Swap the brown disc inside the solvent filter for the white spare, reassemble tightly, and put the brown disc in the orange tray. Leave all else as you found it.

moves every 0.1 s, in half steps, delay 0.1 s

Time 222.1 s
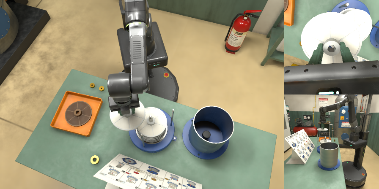C563 R477723344500600500599500515040e488625427

R597552512
R559558508
R524550505499500498500
R504528502
R500508503
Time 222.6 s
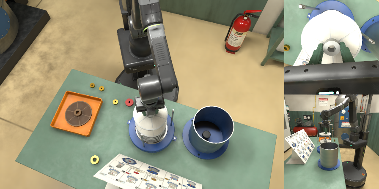C563 R494736346500600501599500514040e493627424

R500500503
hold
hold
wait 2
R497498502
hold
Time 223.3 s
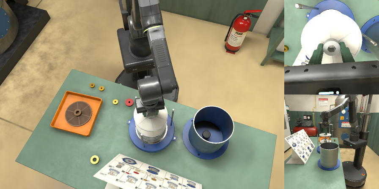C563 R494736345500600500599500514040e493627423

hold
hold
R500512503500502500500
R500524503
R501530502
R501532502
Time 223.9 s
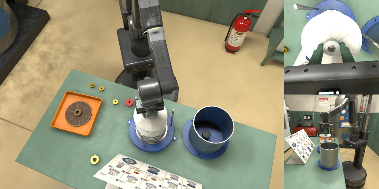C563 R494740346500600500599500514040e494628421

R500532503
R498530501
R498530501
R500530503
R501526502
